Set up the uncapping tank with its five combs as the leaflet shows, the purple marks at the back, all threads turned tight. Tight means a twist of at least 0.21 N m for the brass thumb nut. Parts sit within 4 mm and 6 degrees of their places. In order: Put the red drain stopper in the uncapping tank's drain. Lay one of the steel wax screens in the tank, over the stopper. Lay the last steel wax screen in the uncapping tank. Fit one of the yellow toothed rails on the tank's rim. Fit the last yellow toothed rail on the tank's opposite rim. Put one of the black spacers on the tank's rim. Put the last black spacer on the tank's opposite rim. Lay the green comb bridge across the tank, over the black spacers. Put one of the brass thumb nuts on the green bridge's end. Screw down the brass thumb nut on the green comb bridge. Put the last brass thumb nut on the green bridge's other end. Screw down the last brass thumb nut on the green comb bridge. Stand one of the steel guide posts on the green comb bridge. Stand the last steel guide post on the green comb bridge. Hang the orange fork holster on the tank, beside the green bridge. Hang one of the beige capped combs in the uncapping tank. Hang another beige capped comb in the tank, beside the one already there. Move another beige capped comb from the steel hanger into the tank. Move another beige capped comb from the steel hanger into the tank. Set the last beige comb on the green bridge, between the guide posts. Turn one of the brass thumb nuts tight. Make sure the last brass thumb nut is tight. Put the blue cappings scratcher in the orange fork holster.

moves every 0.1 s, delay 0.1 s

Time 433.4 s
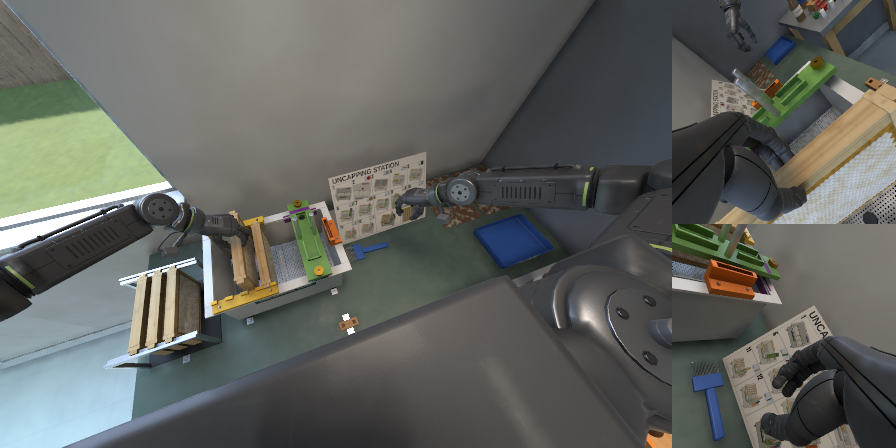C558 R556642350500600500418500558024t513521604i520557605m505557605r491534556l482533550e616554294 L433641321500600500405500468021t513477604i520443605m505443605r492465547l482465543e385570252 E481557

L502528498e508515506
L501522498e507512505
L501517499
L501512499
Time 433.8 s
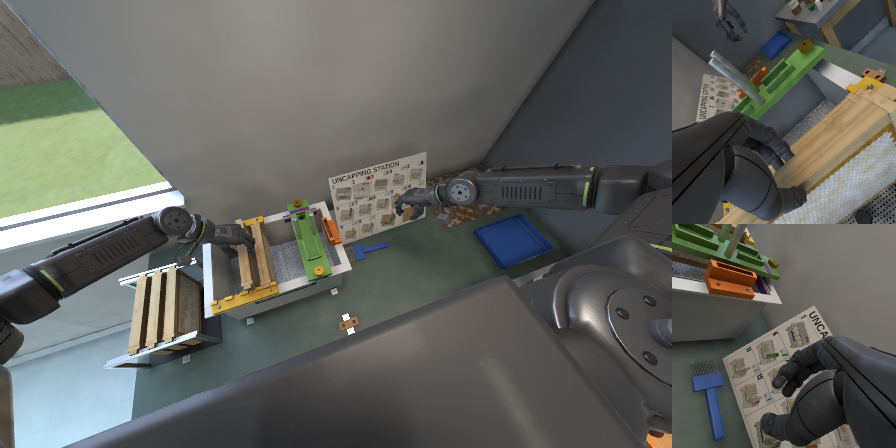C558 R556642350500600500418500558024t513521604i520557605m505557605r491534556l482533550e616554294 L433651321500600500405500468021t513477604i520443605m505443605r492465547l482465543e388575254 E481557

L501508499
L500504498
L500501498
hold
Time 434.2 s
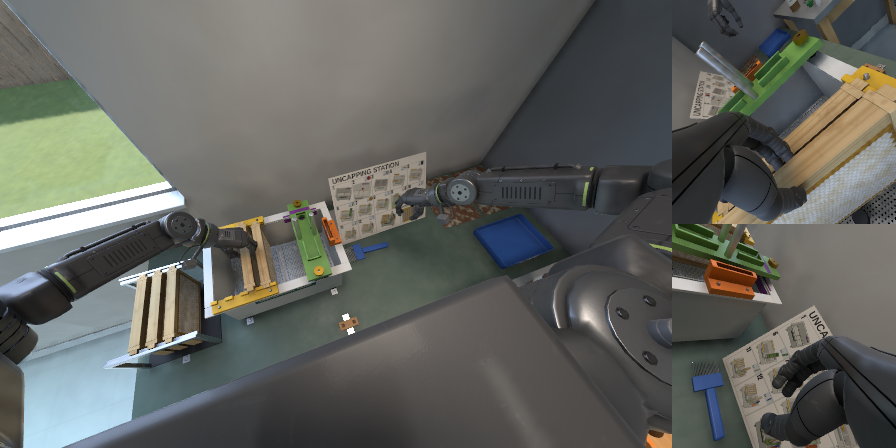C558 R556642350500600500418500558024t513521604i520557605m505557605r491534556l482533550e616554294 L433654321500600500405500468021t513477604i520443605m505443605r492465547l482465543e389577254 E481557

hold
hold
hold
L500497499
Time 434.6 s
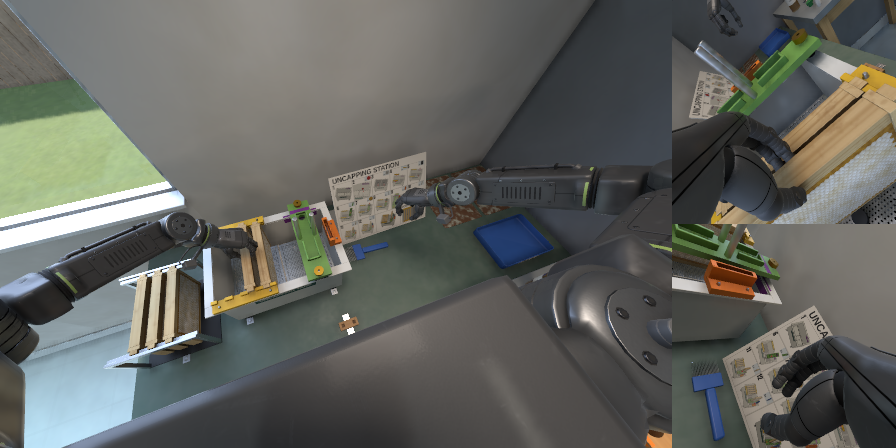C558 R556642350500600500418500558024t513521604i520557605m505557605r491534556l482533550e616554294 L433654321500600500405500468021t513477604i520443605m505443605r492465547l482465543e389577254 E481557

hold
L500497500
hold
hold
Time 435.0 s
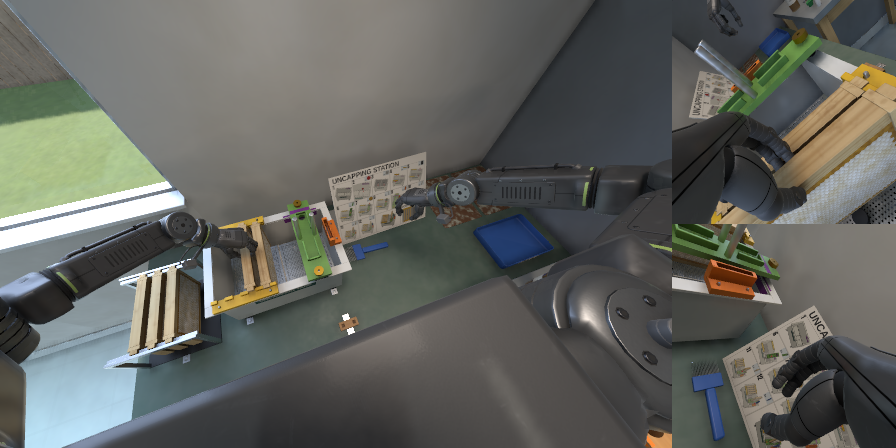C558 R556642350500600500418500558024t513521604i520557605m505557605r491534556l482533550e616554294 L433654322500600500405500468021t513477604i520443605m505443605r492465547l482465543e389577254 E481557

L499498498
L499501498
L500502498
L500503499
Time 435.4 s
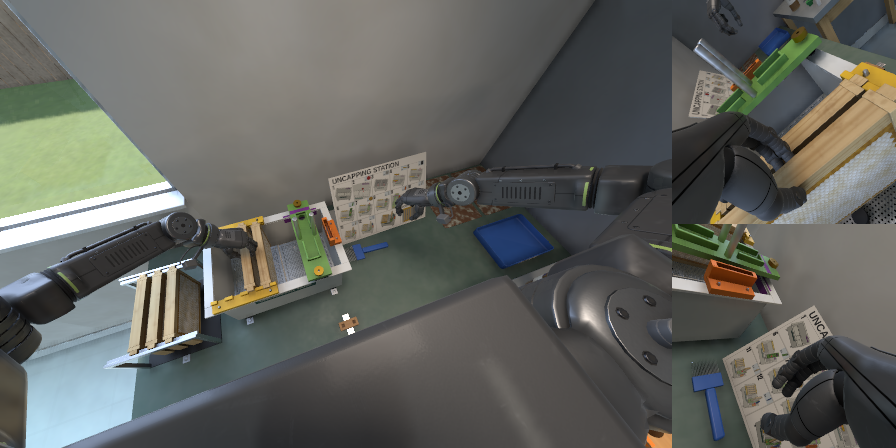C558 R556642350500600500418500558024t513521604i520557605m505557605r491534556l482533550e616554294 L433656322500600500405500468021t513477604i520443605m505443605r492465547l482465543e389578254 E481557

L500502499
L500501499
L501501498
L501502498
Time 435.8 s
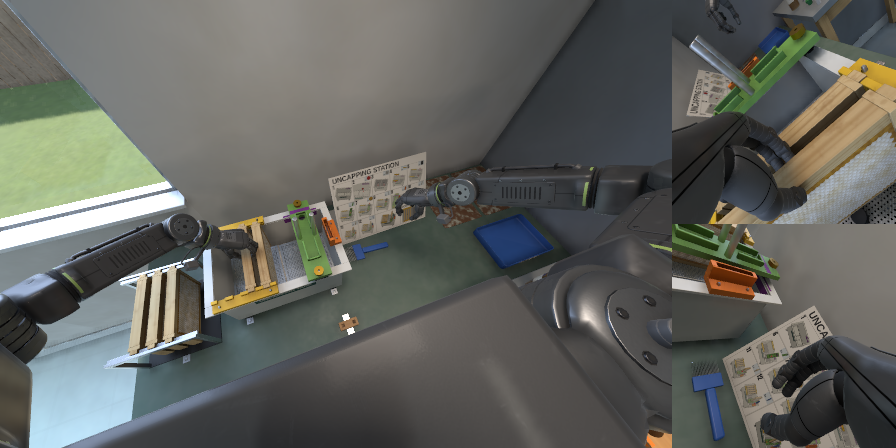C558 R556642350500600500418500558024t513521604i520557605m505557605r491534556l482533550e616554294 L433657322500600500405500468021t513477604i520443605m505444605r492465547l482465543e390579255 E481557

L500497499
hold
hold
hold
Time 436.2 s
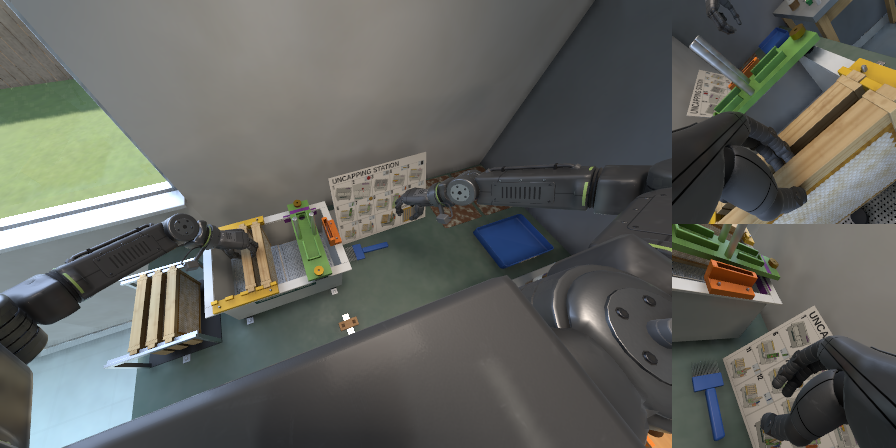C558 R556642350500600500418500558024t513521604i520557605m505557605r491534556l482533550e616554294 L433657322500600500405500468021t513478604i520443605m505444605r492465547l482465543e390579254 E481557

hold
hold
L501499499t502479493i499510497m499510496r500499500
Lt500493498i500503499m500503499r500499500
Lt500501500i500499500m500499500r500501500
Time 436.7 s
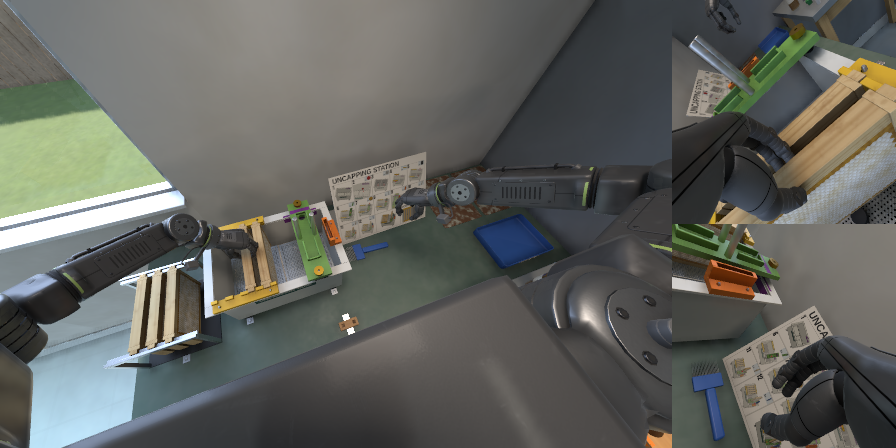C558 R556642350500600500418500558024t513521604i520557605m505557605r491534556l482533550e616554294 L433657322500600500405500468022t513478605i520443605m505444605r492464547l482465543e390579255 E481557

Lt500501500i500499500m500498500r500501500
L500499498t500501500i500498500m500498500
Lt500501500i500497500m500497500
Lt500502500m500496500
Li500499500m500495500
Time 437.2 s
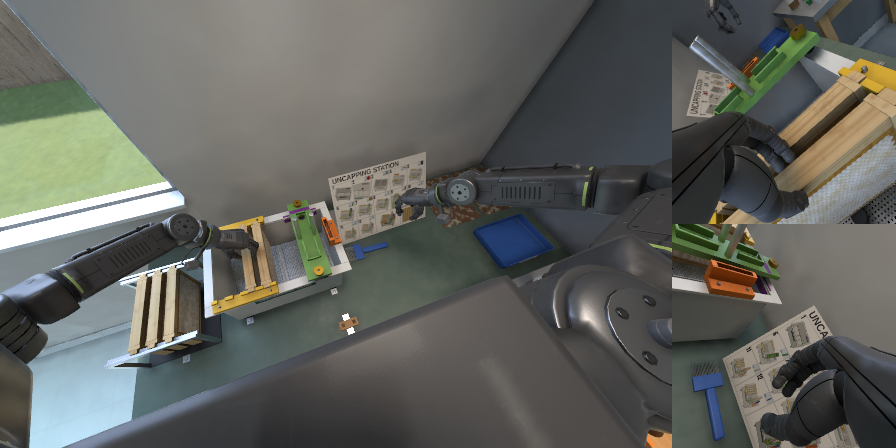C558 R556642350500600500418500558024t513521604i520557605m505557605r491534556l482533550e616554294 L433656322500600500405500468028t513482605i520439605m505441605r492465547l482465543e389579255 E481557

L500498499
L500491499m500495501
L497483497t500501500m501495501
L482480489t500502500m500499501r500500501l500500501
L466482480t500501500i500499500m500502500r500500503l500501503
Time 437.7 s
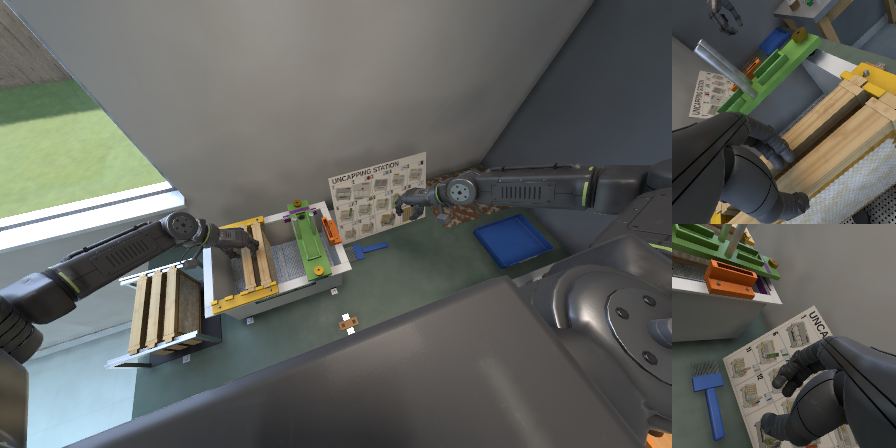C558 R556642350500600500418500558024t513521604i520557605m505557605r491534556l482533550e616554294 L432653322499600500405499468032t513483605i520440605m506436605r492465547l482465543e387576252 E481557

L452485473r500501503l501502505
L446489470r500501506l500501503e482487467
L444495469r500501504e485488468
L445501469t500499500r500500504l500500501
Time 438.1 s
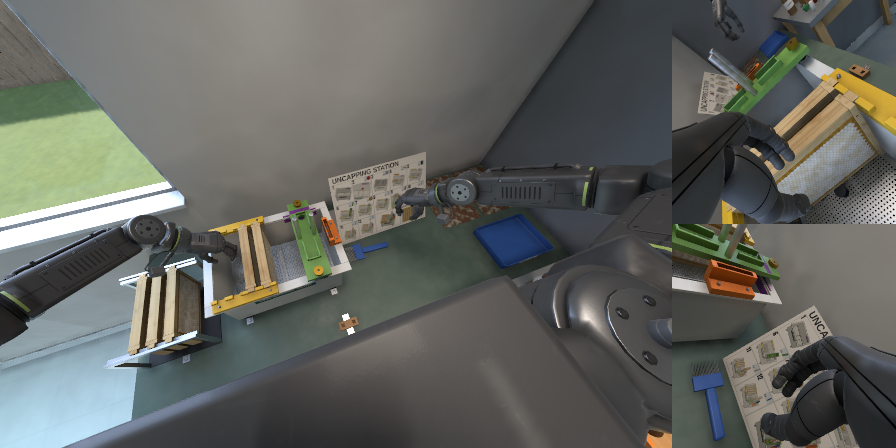C558 R556642350500600500418500558024t513521604i520557605m505557605r491534556l482533550e616554294 L416648313500600500405500468032t513483605i520439605m505438605r492466552l482467547e381572241 E481557

L446510470
L448519470l500500501
L449524471l500500501
L450526472l501501502
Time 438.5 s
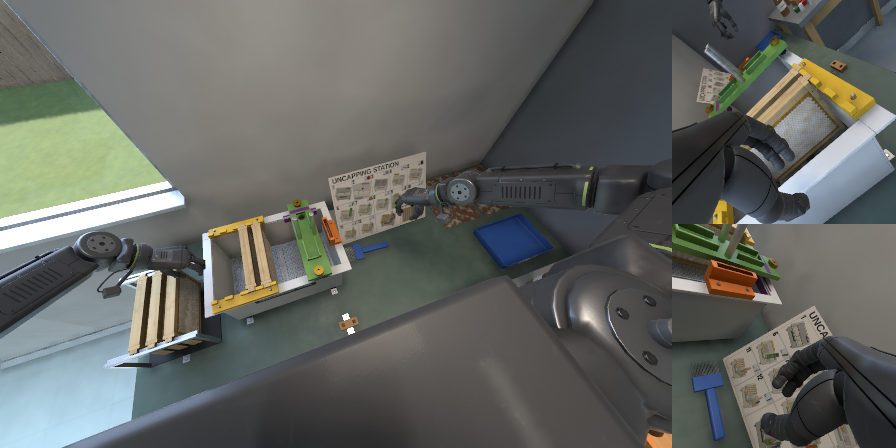C558 R556642350500600500418500558024t513521604i520557605m505557605r491534556l482533550e616554294 L397652302500600500405500468031t513483605i520439605m505438605r492466555l482467548e379573233 E481557

L452526473500499500500
L457525475e504511504
L470524482l500500501e506511507
L484521491
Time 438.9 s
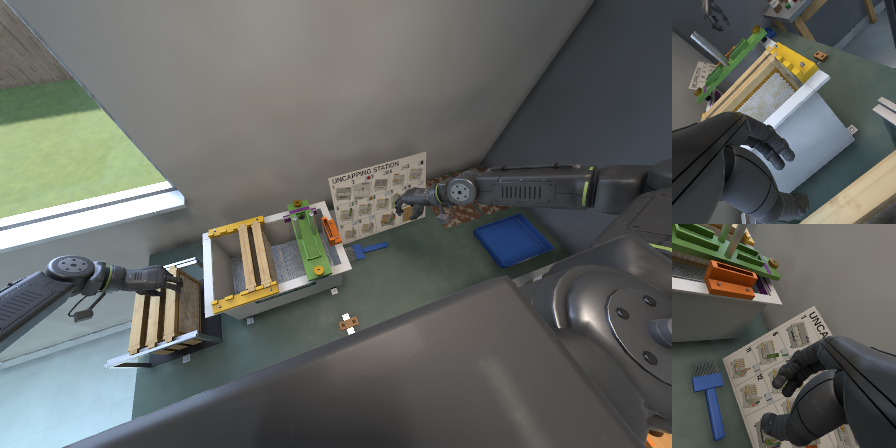C558 R556642350500600500418500558024t513521604i520557605m505557605r491534556l482533550e616554294 L380662293501600500406501467031t513483605i520439605m505438605r492466555l482468550e381577232 E481557

L495514497
hold
L501501499
hold
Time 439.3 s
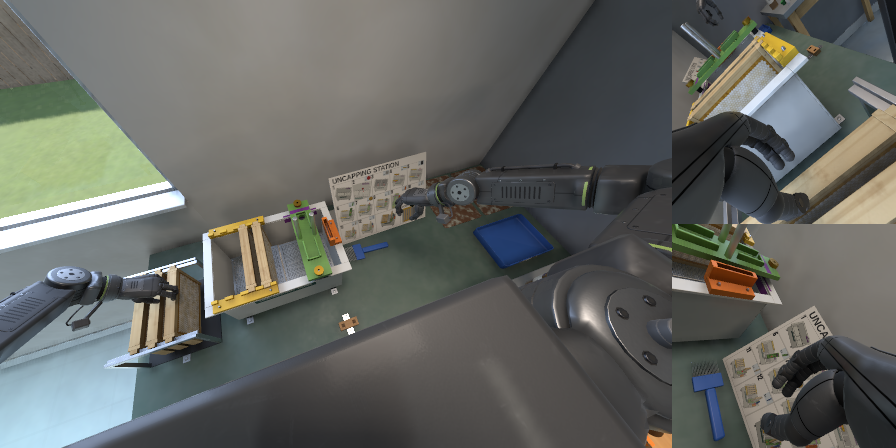C558 R556642350500600500418500558024t513521604i520557605m505557605r491534556l482533550e616554294 L377666292500600500406500467031t513483605i520439605m505438605r492466555l482467550e382579234 E481557

hold
L500499499
hold
L500499500
hold
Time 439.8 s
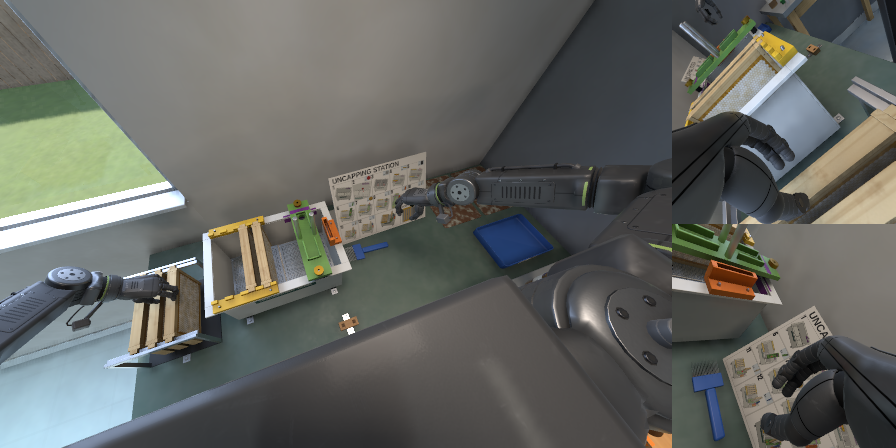C558 R556642350500600500418500558024t513521604i520557605m505557605r491534556l482533550e616554294 L377666292500600500406500467031t513483605i520439605m505438605r492466555l482467550e382579234 E481557

L501499500
hold
L500500500
hold
hold
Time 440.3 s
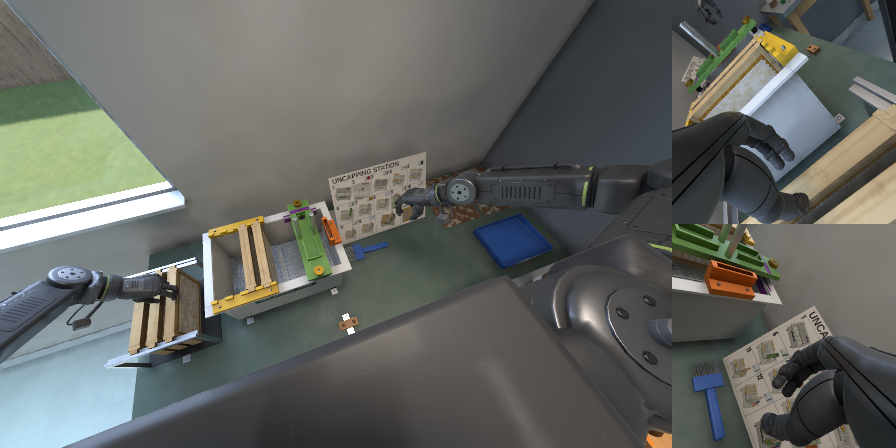C558 R556642350500600500418500558024t513521604i520557605m505557605r491534556l482533550e616554294 L377666292500600500406500467031t513483605i520439605m505438605r492466555l482467550e382579234 E481557

L500507499
L500514498
L500519498
L499519498
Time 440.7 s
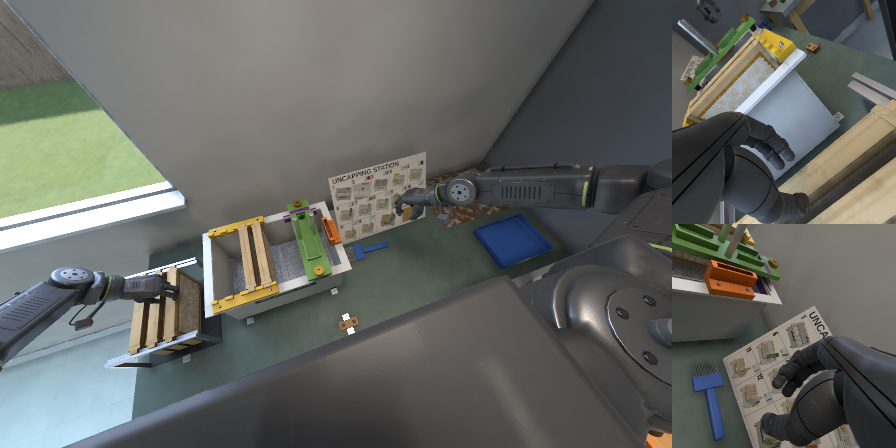C558 R556642350500600500418500558024t513521604i520557605m505557605r491534556l482533550e616554294 L377670292500600500406500467031t513483605i520439605m505438605r492466555l482467550e384582236 E481557

L500513499
hold
L500501499500499501500
Lt500502500
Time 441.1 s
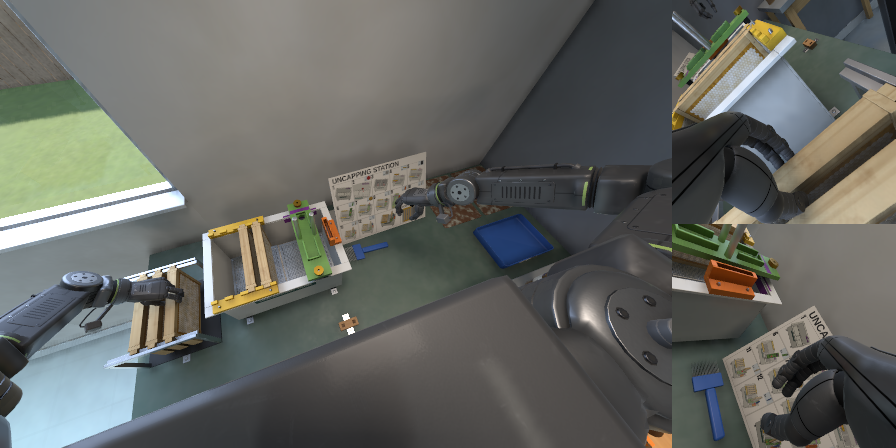C558 R556642350500600500418500558024t513521604i520557605m505557605r491534556l482533550e616554294 L377674292500600500406500467030t513481605i520439605m505438605r492466555l482467550e385585238 E481557

Lt500495500i500505500m500505500
hold
Li500505500m500505500
Lt500496499i500502499m500502499
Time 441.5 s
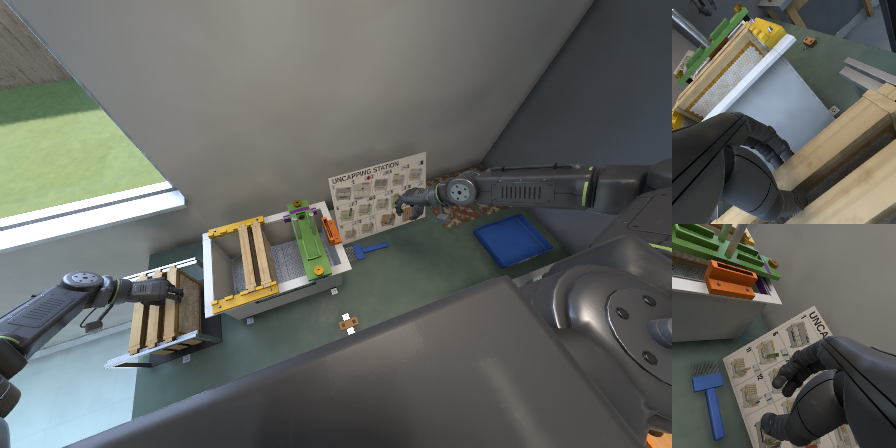C558 R556642350500600500418500558024t513521604i520557605m505557605r491534556l482533550e616554294 L377674292500600500406500466024t513479605i520442606m505442606r492466555l482467550e385585238 E481557

Lt501485496i499507498m500507497r500500498l500499498
Lt502475491i498512496m499512495l501500498
Lt503473489i498514496m499513495r500500497l501500498
Lt503473489m499514495l501500498
L500498499r500500498l500500498
L500496499i498514496r500500498l500500498
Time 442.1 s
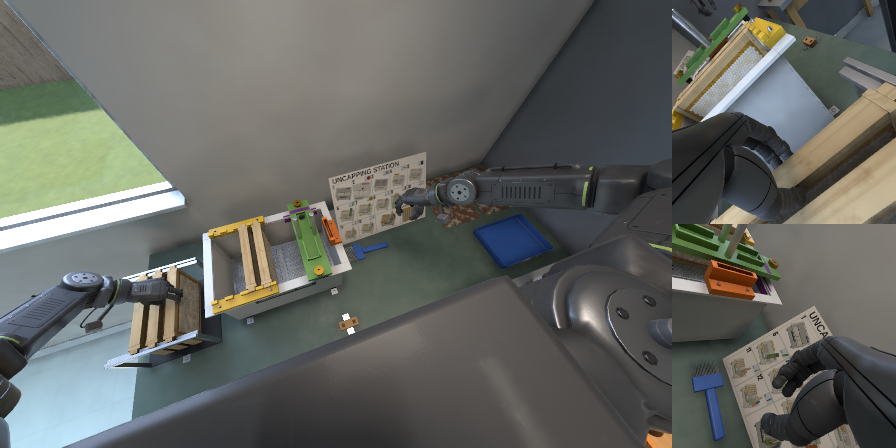C558 R556642350500600500418500558024t513521604i520557605m505557605r491534556l482533550e616554294 L377674292500600500406500466021t513476604i520443605m505442605r492466552l483467547e386585238 E481557

L500492499r500500498l500500498
L501486499
L501480499m500514494r500500498l500500498
L501478499
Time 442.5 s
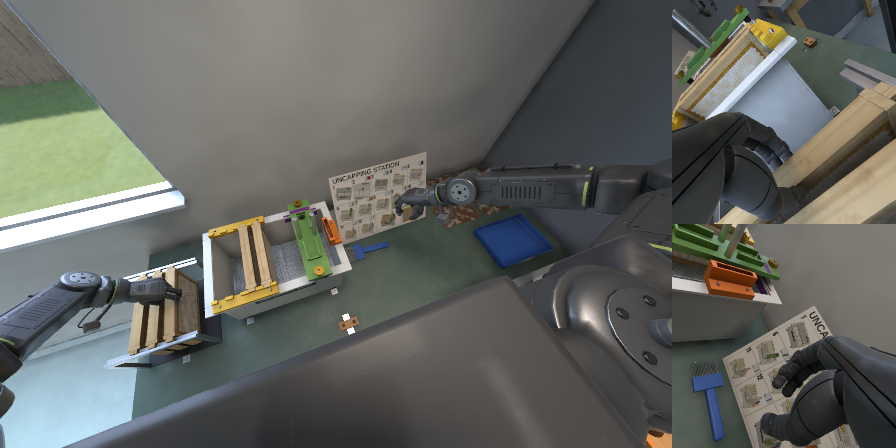C558 R556642350500600500418500558024t513521604i520557605m505557605r491534556l482533550e617554294 L377672291500600500406499466021t513476604i519442605m505443605r492466550l482467545e384582235 E481557

L501479499
L501485499r499499498l500499499
hold
hold
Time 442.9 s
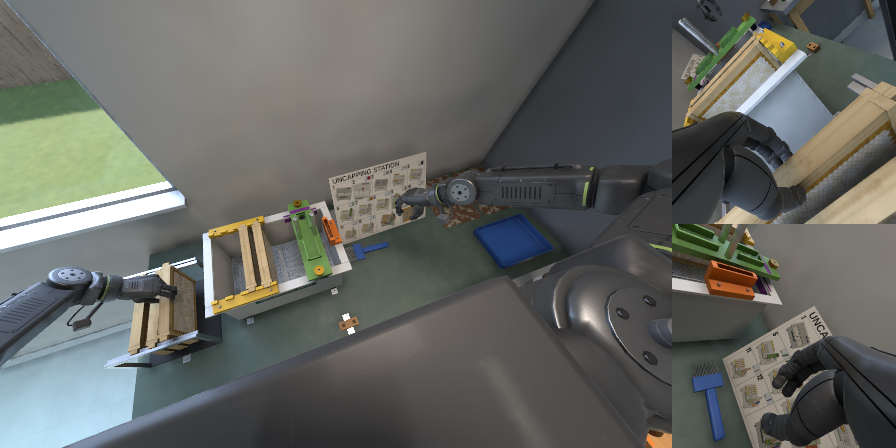C558 R556642350500600500418500558024t513521604i520557605m505557605r491534556l482533550e616554294 L377666292499600500406499466021t513477604i519442605m505443605r492466548l482466543e382579233 E481557

hold
hold
hold
Lt502474490r500499499l500499500
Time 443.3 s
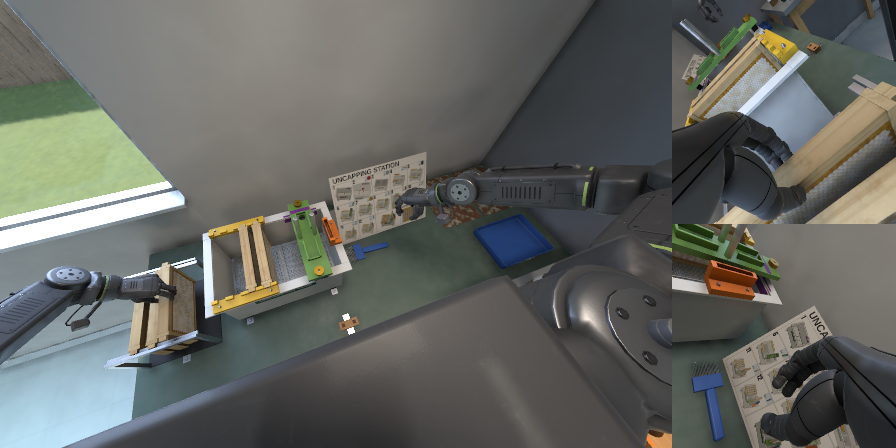C558 R556642350500600500418500558024t513521604i520557605m505557605r491534556l482533550e617554294 L377666291500600500406500466021t513477604i519442605m505443605r491465547l482466543e382579233 E481557

L502497499
hold
L502497499
hold
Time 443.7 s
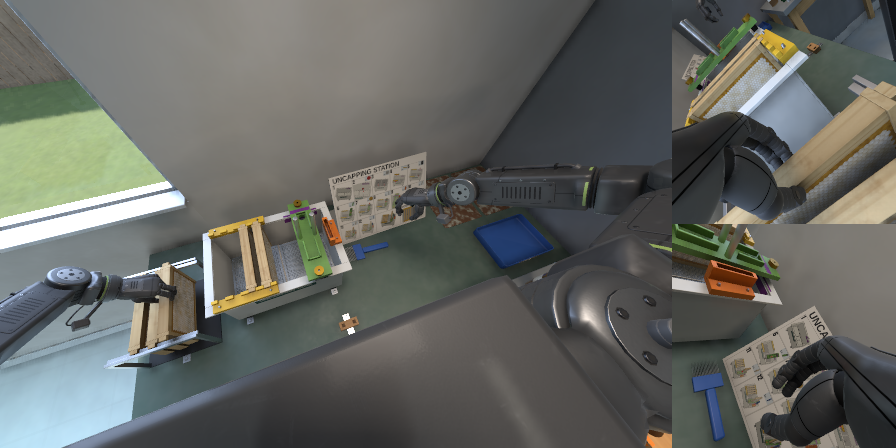C558 R556642350500600500418500558024t513521604i520557605m505557605r491534556l482533550e616554294 L377666292500600500406500466021t513477604i519443605m505443605r491464547l482465543e382579233 E481557

hold
L501494499
L501491499
L501485499
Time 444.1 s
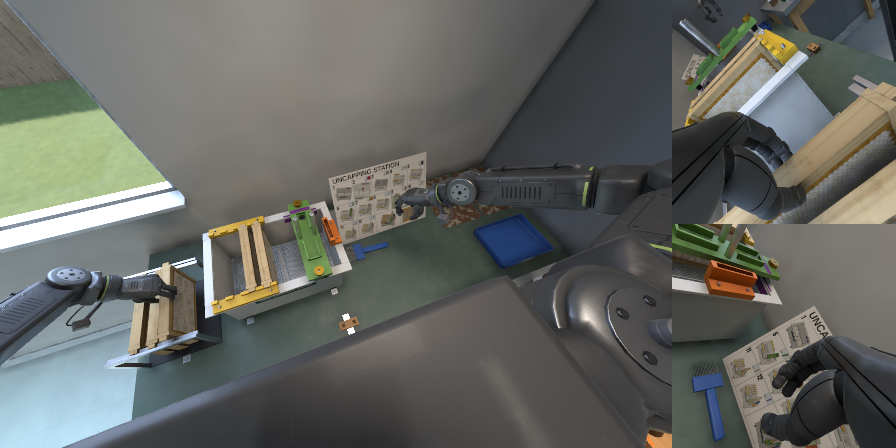C558 R556642350500600500418500558024t513521604i520557605m505557605r491534556l482533550e617554294 L377666291500600500406500466021t513477604i519443605m505443605r491464547l482465543e382579233 E481557

L501479499
L501470499t501474490i499514496r500499500
L501463499e490479491
L501455498e490475487
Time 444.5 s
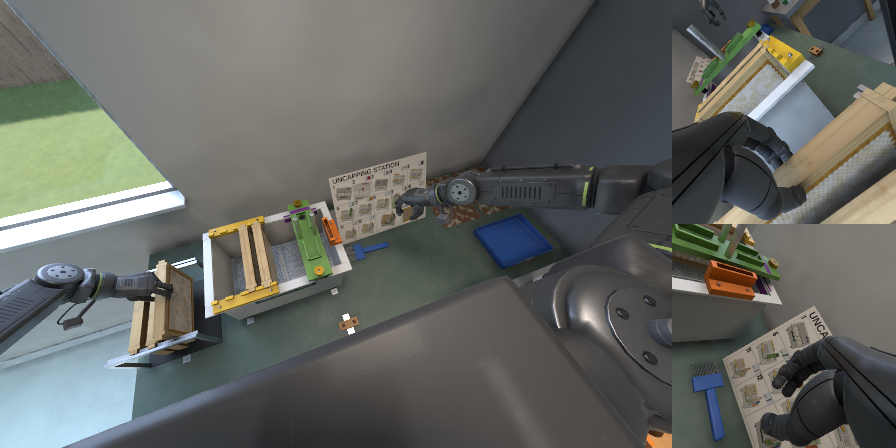C558 R556642350500600500418500558024t513521604i520557605m505557605r491534556l482533550e617554294 L377659292499600500406499466021t513477604i519443605m505443605r491464547l482465543e379574229 E481557

L501450498e490475487
L502445499e492477484
L504443501e493478487
L513444506e495481490
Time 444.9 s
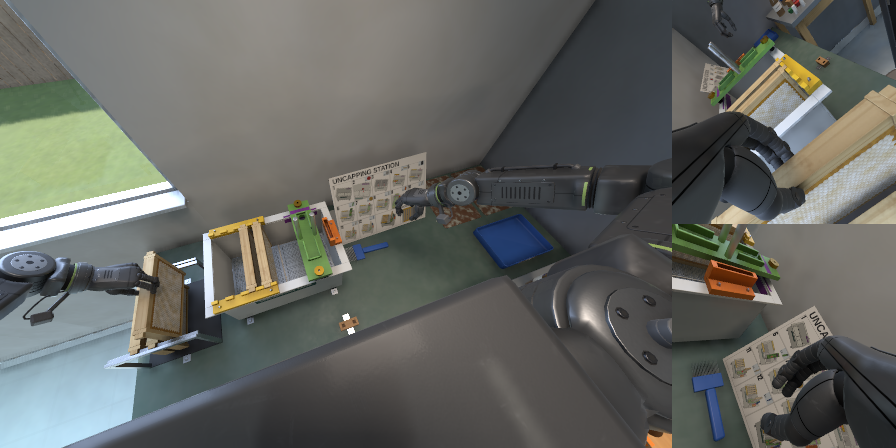C558 R556642350500600500418500558024t513521604i520557605m505557605r491534556l482533550e616554294 L378642291499600500406499466021t512477604i520443605m505443605r491464547l482465543e376565223 E481557

L524449512500501500500e497485496
L536455518e498489505
L543460523500501499500e499491512
L547464526
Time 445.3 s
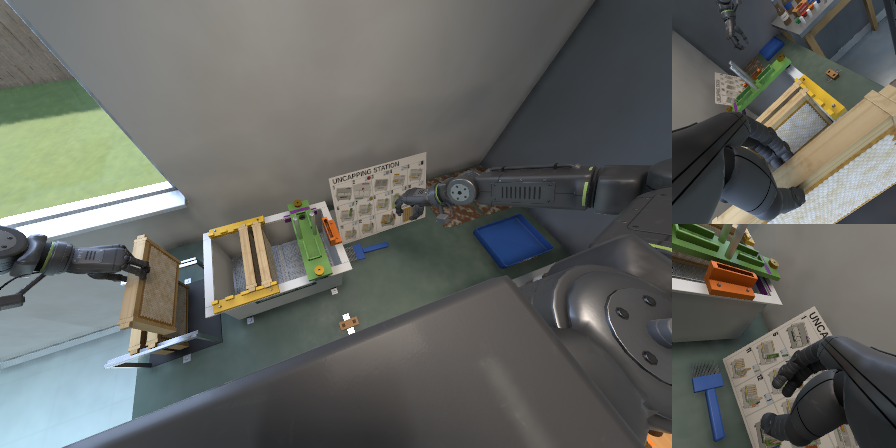C558 R556642350500600500418500558024t513521604i520557605m505557605r491534556l482533550e617554294 L386625297499600500406499467021t512477604i520443605m505443605r491464547l482465543e375560223 E481557

L549468527500501499500
L551472527
L552477528501501499500
L552483527501501499500t504473489
